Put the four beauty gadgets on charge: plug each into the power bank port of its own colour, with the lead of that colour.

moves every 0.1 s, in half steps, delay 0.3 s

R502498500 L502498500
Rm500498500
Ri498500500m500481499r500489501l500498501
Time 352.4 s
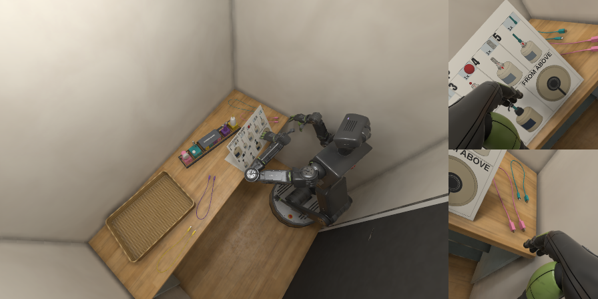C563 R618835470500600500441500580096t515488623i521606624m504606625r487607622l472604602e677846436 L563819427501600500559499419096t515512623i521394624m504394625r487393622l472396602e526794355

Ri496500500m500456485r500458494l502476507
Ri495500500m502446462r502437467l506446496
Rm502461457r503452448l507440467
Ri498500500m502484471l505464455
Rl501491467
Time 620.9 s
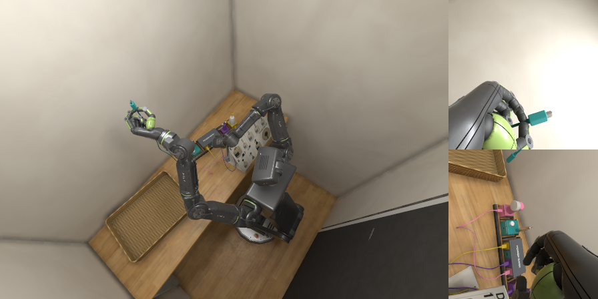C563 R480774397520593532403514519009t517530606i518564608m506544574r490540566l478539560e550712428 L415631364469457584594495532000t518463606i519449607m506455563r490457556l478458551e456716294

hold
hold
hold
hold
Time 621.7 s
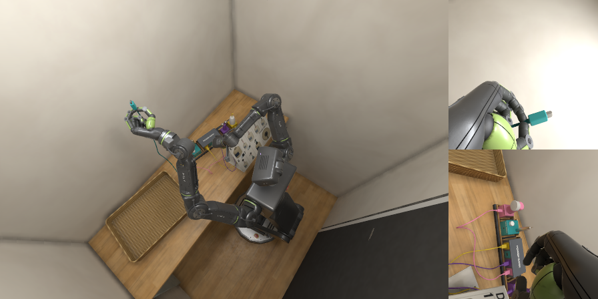C563 R480774397520593532403514519009t517530606i518564608m506544574r490540566l478539560e550712428 L415631364469457584594495532000t518463606i519449607m506455563r490457556l478458551e456716294

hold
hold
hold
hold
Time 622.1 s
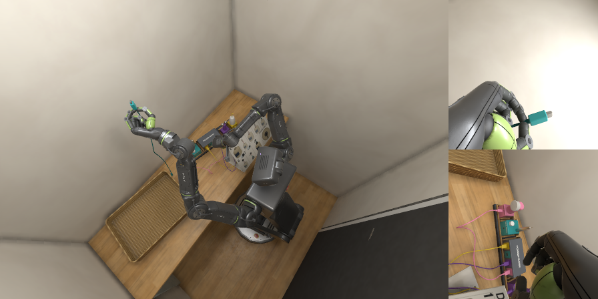C563 R480774397520593532403514519009t517530606i518564608m506544574r490540566l478539560e550712428 L415631364469457584594495532000t518463606i519449607m506455563r490457556l478458551e456716294

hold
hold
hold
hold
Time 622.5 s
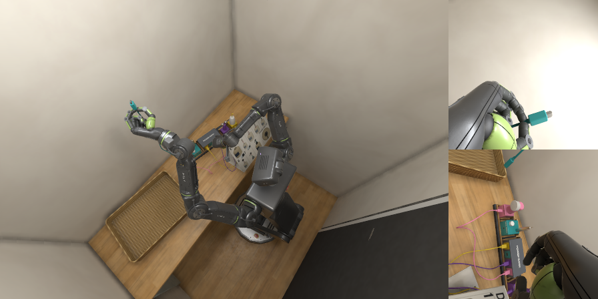C563 R480774397520593532403514519009t517530606i518564608m506544574r490540566l478539560e550712428 L415631364469457584594495532000t518463606i519449607m506455563r490457556l478458551e456716294

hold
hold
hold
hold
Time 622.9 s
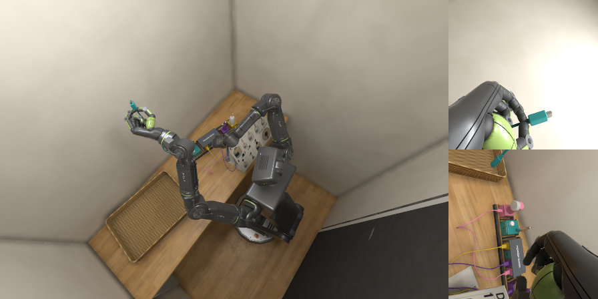C563 R480774397520593532403514519009t517530606i518564608m506544574r490540566l478539560e550712428 L415631364469457584594495532000t518463606i519449607m506455563r490457556l478458551e456716294

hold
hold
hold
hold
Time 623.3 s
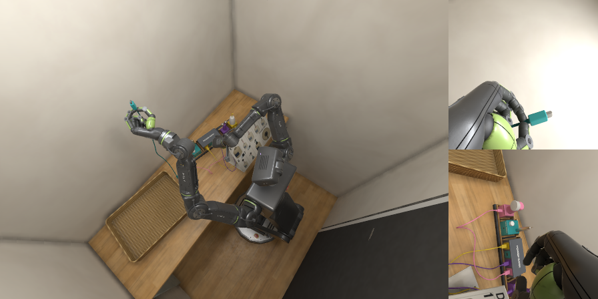C563 R480774397520593532403514519009t517530606i518564608m506544574r490540566l478539560e550712428 L415631364469457584594495532000t518463606i519449607m506455563r490457556l478458551e456716294

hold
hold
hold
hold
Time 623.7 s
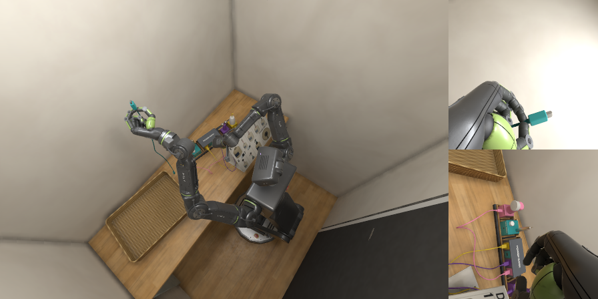C563 R480774397520593532403514519009t517530606i518564608m506544574r490540566l478539560e550712428 L415631364469457584594495532000t518463606i519449607m506455563r490457556l478458551e456716294

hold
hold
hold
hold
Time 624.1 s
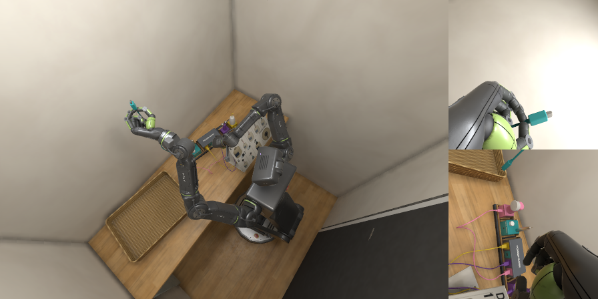C563 R480774397520593532403514519009t517530606i518564608m506544574r490540566l478539560e550712428 L415631364469457584594495532000t518463606i519449607m506455563r490457556l478458551e456716294

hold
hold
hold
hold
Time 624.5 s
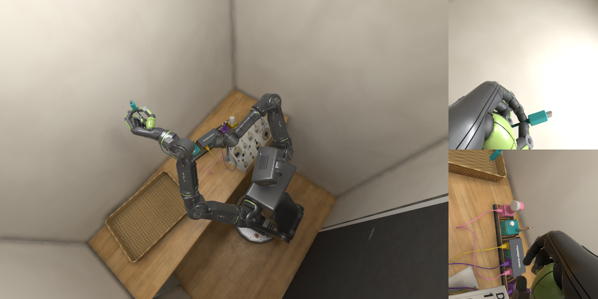C563 R480774397520593532403514519009t517530606i518564608m506544574r490540566l478539560e550712428 L415631364469457584594495532000t518463606i519449607m506455563r490457556l478458551e456716294

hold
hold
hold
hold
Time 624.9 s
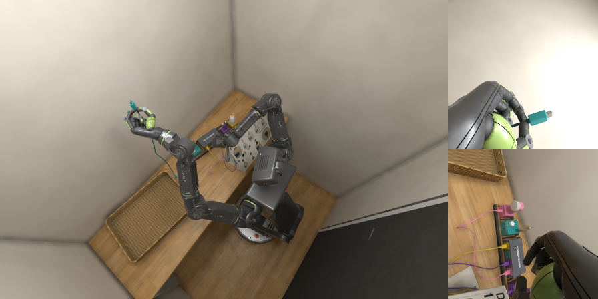C563 R480774397520593532403514519009t517530606i518564608m506544574r490540566l478539560e550712428 L415631364469457584594495532000t518463606i519449607m506455563r490457556l478458551e456716294

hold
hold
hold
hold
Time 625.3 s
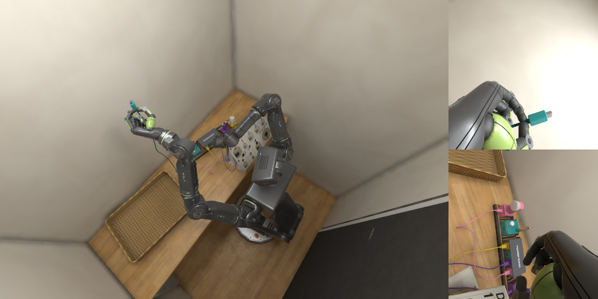C563 R480774397520593532403514519009t517530606i518564608m506544574r490540566l478539560e550712428 L415631364469457584594495532000t518463606i519449607m506455563r490457556l478458551e456716294

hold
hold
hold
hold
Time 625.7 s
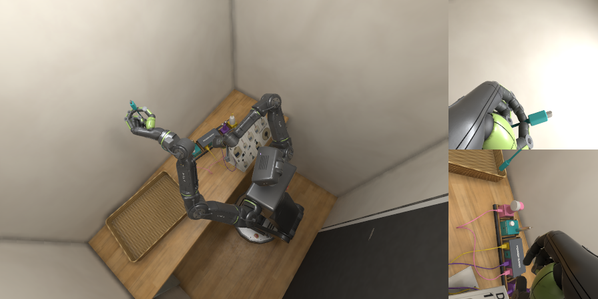C563 R480774397520593532403514519009t517530606i518564608m506544574r490540566l478539560e550712428 L415631364469457584594495532000t518463606i519449607m506455563r490457556l478458551e456716294

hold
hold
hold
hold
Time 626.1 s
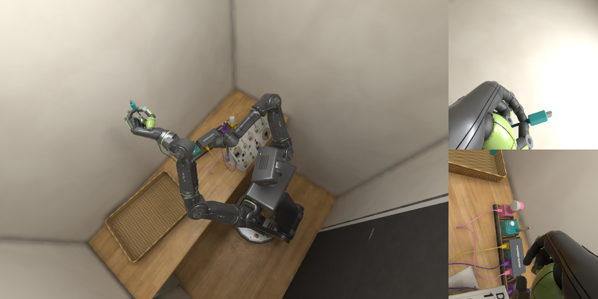C563 R480774397520593532403514519009t517530606i518564608m506544574r490540566l478539560e550712428 L415631364469457584594495532000t518463606i519449607m506455563r490457556l478458551e456716294

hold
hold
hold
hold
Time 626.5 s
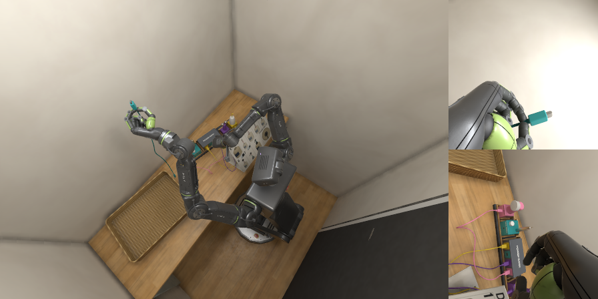C563 R480774397520593532403514519009t517530606i518564608m506544574r490540566l478539560e550712428 L415631364469457584594495532000t518463606i519449607m506455563r490457556l478458551e456716294

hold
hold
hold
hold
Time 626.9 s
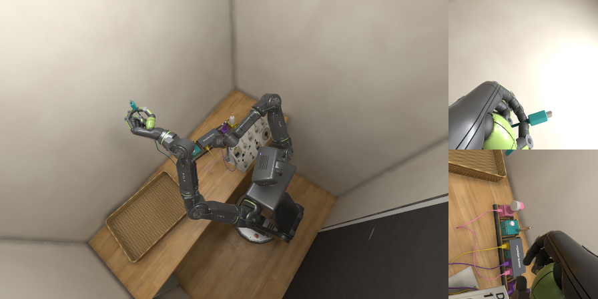C563 R480774397520593532403514519009t517530606i518564608m506544574r490540566l478539560e550712428 L415631364469457584594495532000t518463606i519449607m506455563r490457556l478458551e456716294

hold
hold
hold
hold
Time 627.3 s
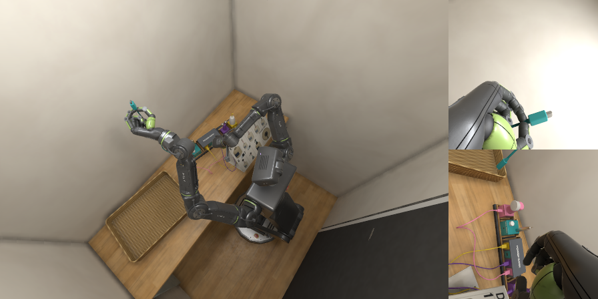C563 R480774397520593532403514519009t517530606i518564608m506544574r490540566l478539560e550712428 L415631364469457584594495532000t518463606i519449607m506455563r490457556l478458551e456716294

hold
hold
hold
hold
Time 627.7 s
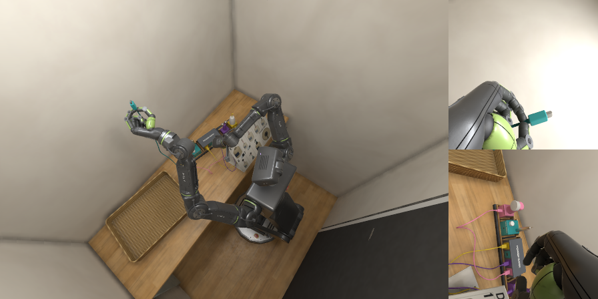C563 R480774397520593532403514519009t517530606i518564608m506544574r490540566l478539560e550712428 L415631364469457584594495532000t518463606i519449607m506455563r490457556l478458551e456716294

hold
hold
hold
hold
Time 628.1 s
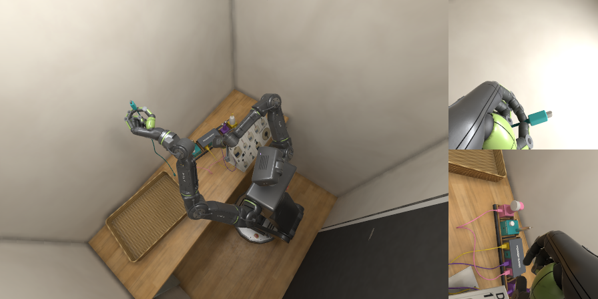C563 R480774397520593532403514519009t517530606i518564608m506544574r490540566l478539560e550712428 L415631364469457584594495532000t518463606i519449607m506455563r490457556l478458551e456716294

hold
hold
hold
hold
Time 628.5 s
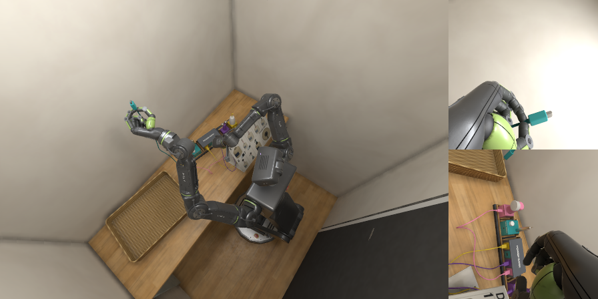C563 R480774397520593532403514519009t517530606i518564608m506544574r490540566l478539560e550712428 L415631364469457584594495532000t518463606i519449607m506455563r490457556l478458551e456716294

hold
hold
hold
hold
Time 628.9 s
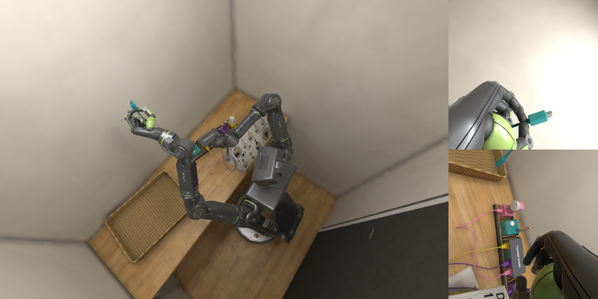C563 R480774397520593532403514519009t517530606i518564608m506544574r490540566l478539560e550712428 L415631364469457584594495532000t518463606i519449607m506455563r490457556l478458551e456716294

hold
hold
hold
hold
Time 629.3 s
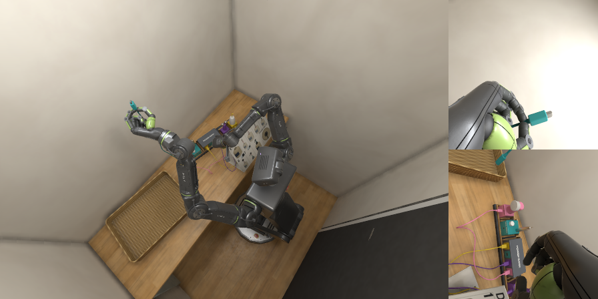C563 R480774397520593532403514519009t517530606i518564608m506544574r490540566l478539560e550712428 L415631364469457584594495532000t518463606i519449607m506455563r490457556l478458551e456716294

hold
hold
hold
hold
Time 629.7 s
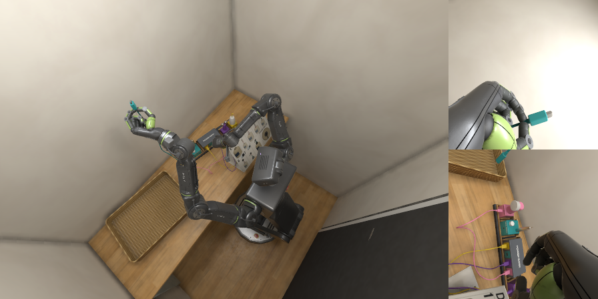C563 R480774397520593532403514519009t517530606i518564608m506544574r490540566l478539560e550712428 L415631364469457584594495532000t518463606i519449607m506455563r490457556l478458551e456716294

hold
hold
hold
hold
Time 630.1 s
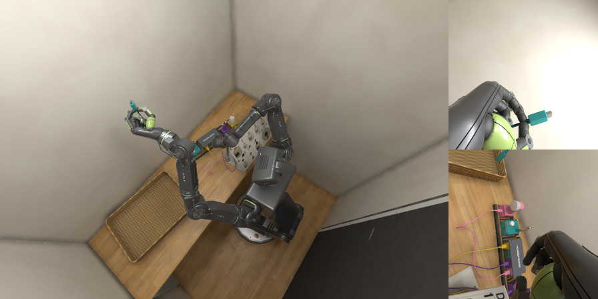C563 R480774397520593532403514519009t517530606i518564608m506544574r490540566l478539560e550712428 L415631364469457584594495532000t518463606i519449607m506455563r490457556l478458551e456716294

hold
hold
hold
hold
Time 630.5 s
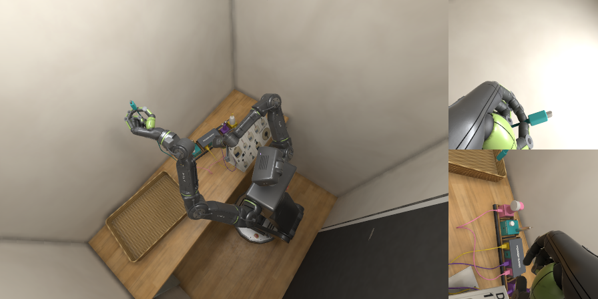C563 R480774397520593532403514519009t517530606i518564608m506544574r490540566l478539560e550712428 L415631364469457584594495532000t518463606i519449607m506455563r490457556l478458551e456716294

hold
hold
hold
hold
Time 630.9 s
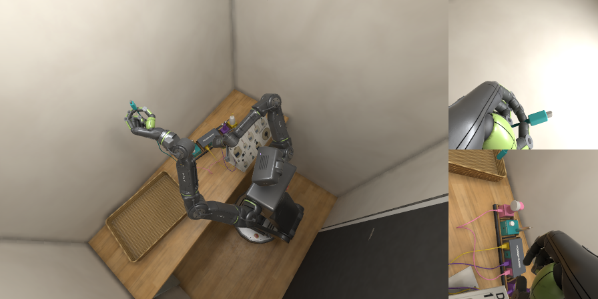C563 R480774397520593532403514519009t517530606i518564608m506544574r490540566l478539560e550712428 L415631364469457584594495532000t518463606i519449607m506455563r490457556l478458551e456716294

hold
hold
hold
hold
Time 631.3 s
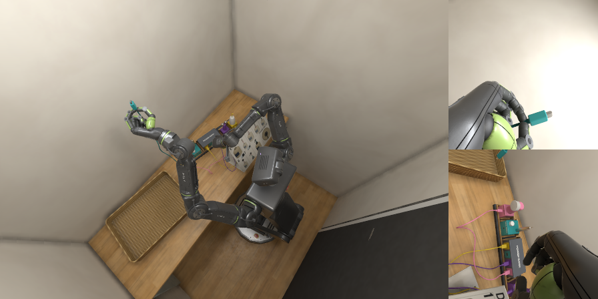C563 R480774397520593532403514519009t517530606i518564608m506544574r490540566l478539560e550712428 L415631364469457584594495532000t518463606i519449607m506455563r490457556l478458551e456716294

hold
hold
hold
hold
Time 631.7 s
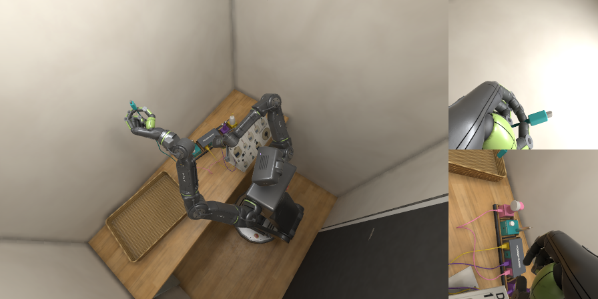C563 R480774397520593532403514519009t517530606i518564608m506544574r490540566l478539560e550712428 L415631364469457584594495532000t518463606i519449607m506455563r490457556l478458551e456716294

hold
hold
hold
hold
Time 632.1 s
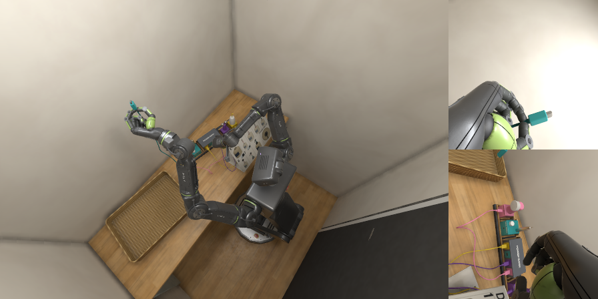C563 R480774397520593532403514519009t517530606i518564608m506544574r490540566l478539560e550712428 L415631364469457584594495532000t518463606i519449607m506455563r490457556l478458551e456716294

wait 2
R498504504 L504508500500502498500
R492512510500500502500 L506520502498504494500
R482526518498500504500 L504540506496510488500
R474540528498500504500 L504560510494514484500
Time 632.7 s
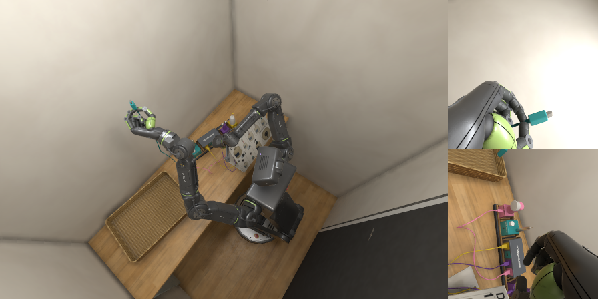C563 R480774397520593532403514519009t517530606i518564608m506544574r490540566l478539560e550712428 L415631364469457584594495532000t518463606i519449607m506455563r490457556l478458551e456716294

R464554538496500506500 L504582514492518480500
R456562546496500508500 L504594514492520474500e468542468
R452568550494500508500 L504602516492522472500e468544468
R454570550494498510500 L508602516490522472500e470546470
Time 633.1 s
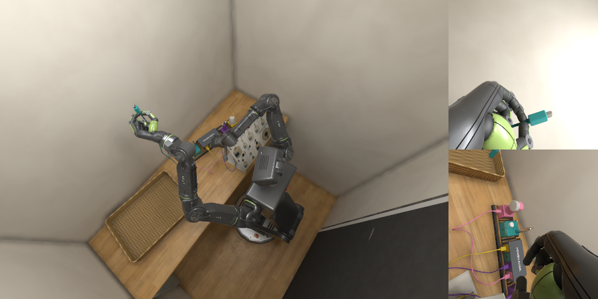C563 R476779401518593531403513519009t517530606i518564608m506544574r490540566l478539560e547715430 L415640366471461587596488526000t518463606i519449607m506455563r490457556l478458551e452721291

R458570554492496512500 L508600516490524474500e472548474
R460570558488494514500 L508602514490524474500e474550474
R462570560486494516500 L510602512490524472500e476550472
R464568560484492516500 L516600506486524474500
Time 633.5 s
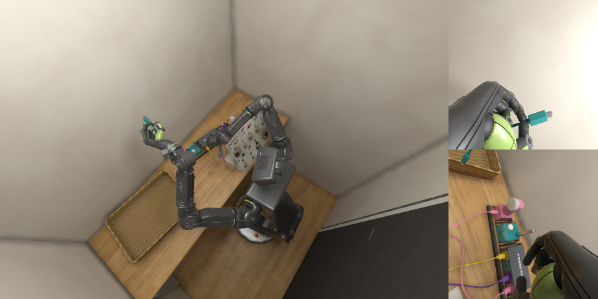C563 R465794411513595527402508519009t517530606i518564608m506544574r490540566l478539560e542724437 L416662369478471593594470513000t518463606i519449607m506455563r490457556l478458551e445730285

R470562556486492514500e506558536 L526596492484524476500
R474556550490492512500e504550526 L534592478482524478500
R478548542492492510500 L542588466480526480500
R480546538494494508500 L544588462478526482500
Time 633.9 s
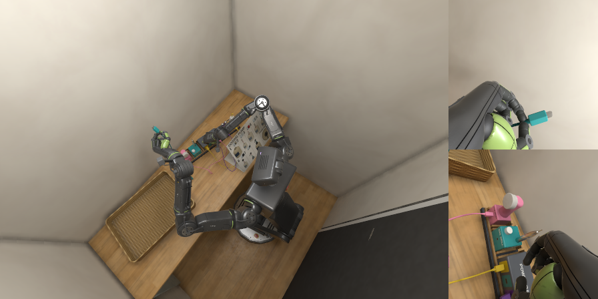C563 R455809423502598518401500513009t517530606i518564608m506544574r490540566l478539560e542737447 L418685371490482598588452500000t518463606i519449607m506455563r490457556l478458551e440741278

R480544538496494508500e498558520 L544586462478526482500
R480546538496492506500e498560518 L544586466478526482500
R482546540496492506500 L542588476478526482500
R482542538496492506500 L540590484478526482500e506532468
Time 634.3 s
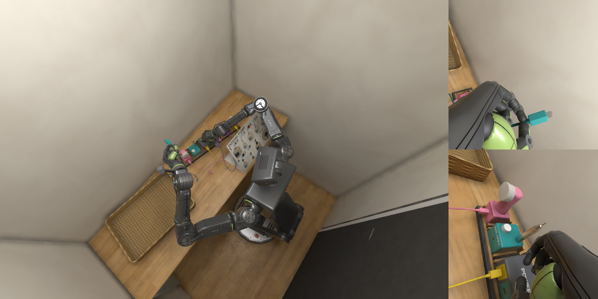C563 R449821433495599511401494508009t517530606i518564608m506544574r490540566l478539560e543747452 L426706365506496600578438493000t518463606i519449607m506455563r490457556l478458551e439751268

R486536532496494504500 L538596494478526482500
R488528526498496504500 L536598504478524482500
R492520518498496504500 L532598512478522482500
R496512510 L532598516478522482500
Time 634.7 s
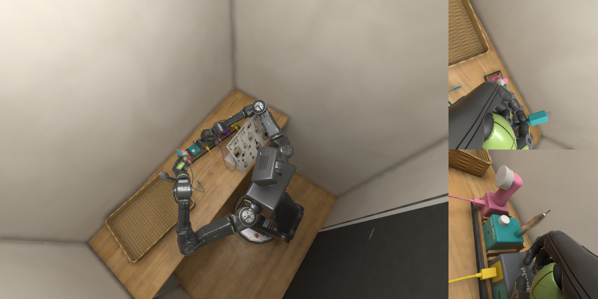C563 R444831441491599508400490503009t517530606i518564608m506544574r490540566l478539560e542758454 L436726360525509596567427490000t518463606i519449607m506455563r490457556l478458551e440759259

R500504504 L532598516478522484500
L534598518480522484500
L534598520482520482500
L536598526482516482500
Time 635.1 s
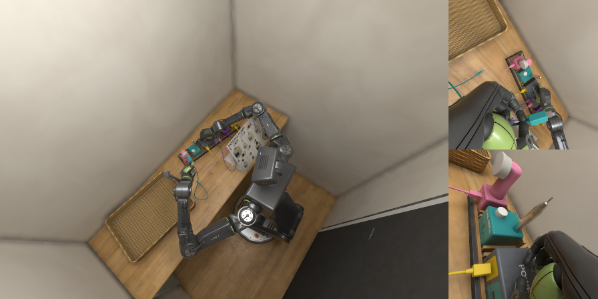C563 R442836445489599506401489500009t517530606i518564608m506544574r490540566l478539560e541762455 L443748361543519589555417491000t518463606i519449607m506455563r490457556l478458551e440766258

L540594534486510484500e490528526
L542590542490506484500e490528528
L544586546492502484500e490528530
L546584548494500486500e490534538
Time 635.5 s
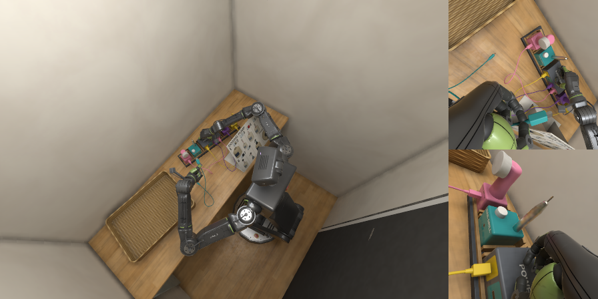C563 R442836445488599506401488500009t517530606i518564608m506544574r490540566l478539560e540762455 L451770365557524578542409496000t518463606i519449607m506455563r490457556l478458551e439773260

L544586548494500486500e490540542
L544588548494500484500e492542546
L544586548494500484500
L544584548494500484500
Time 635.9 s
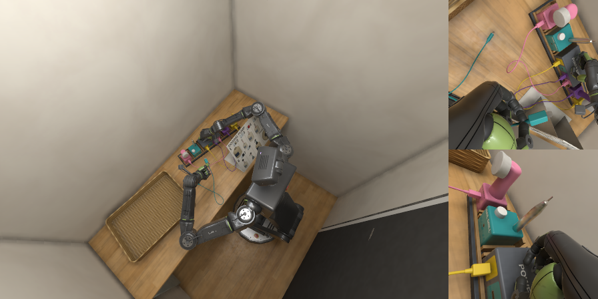C563 R442836445488599506401488500009t517530606i518564608m506544574r490540566l478539560e540761455 L460789375562521575531405501000t518463606i519449607m506455563r490457556l478458551e437779267

L540586550494498484500
L536582554494496486500
L524574560496492488500
L510564564500486488500
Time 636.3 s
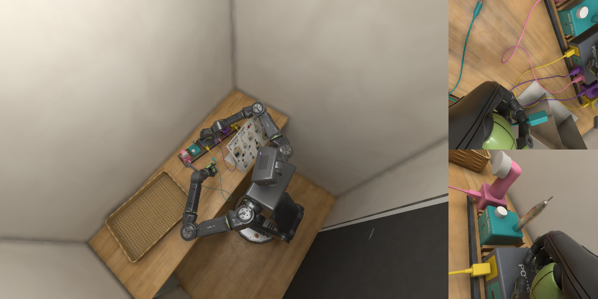C563 R442836445488599506401488500009t517530606i518564608m506544574r490540566l478539560e541762455 L469808385565516574519402505000t518463606i519449607m506455563r490457556l478458551e435789277

L498556568502480490500
L490548572502478492500
L484544574502478492500
L482542572502478494500
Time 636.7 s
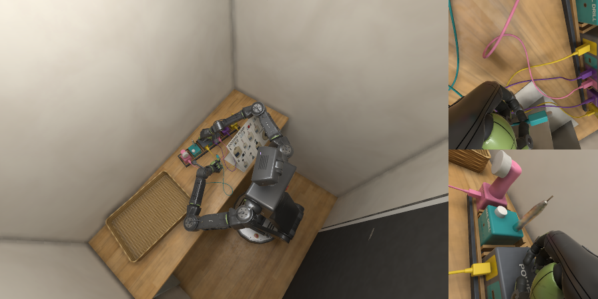C563 R442836445488599506401488500009t517530606i518564608m506544574r490540566l478539560e541762455 L474824399562512577508401508000t518463606i519449607m506455563r490457556l478458551e437799288

L484538562502482496500
L484528552502488496500
L484524544500492498500
L484520538
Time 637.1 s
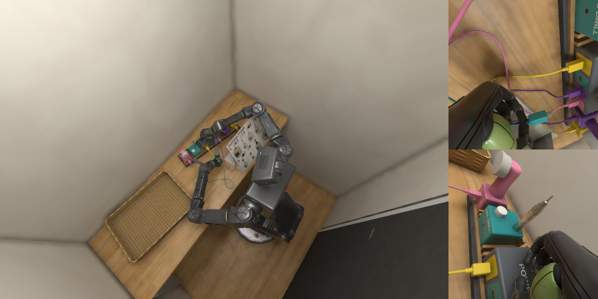C563 R442836445488599506401488500009t517530606i518564608m506544574r490540566l478539560e541762455 L471835415550507586501400508000t518463606i519449607m506455563r490457556l478458551e440807300

L484518532e510498534
L486514526
L492506518
L496504508
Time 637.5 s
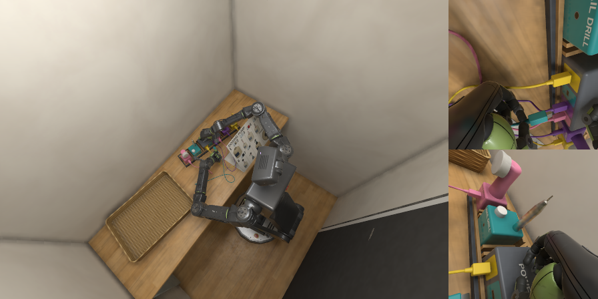C563 R442836445488599505401488500009t517530606i518564608m506544574r490540566l478539560e541762455 L467841426545506589499400507000t518463606i519449607m506455563r490457556l478458551e443810309

L498500502
hold
hold
hold
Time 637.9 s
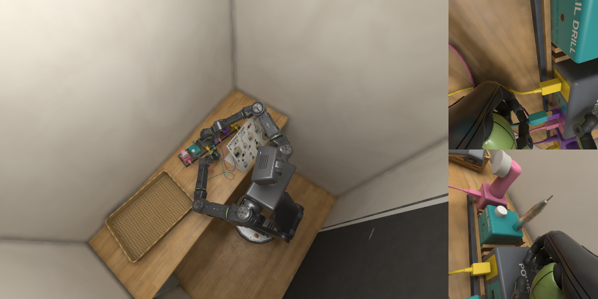C563 R442837445488599505401488500009t517530606i518564608m506544574r490540566l478539560e541762455 L465843430545506589499400507000t518463606i519449607m506455563r490457556l478458551e445810313

hold
hold
R500496496 L498498496
R500496494
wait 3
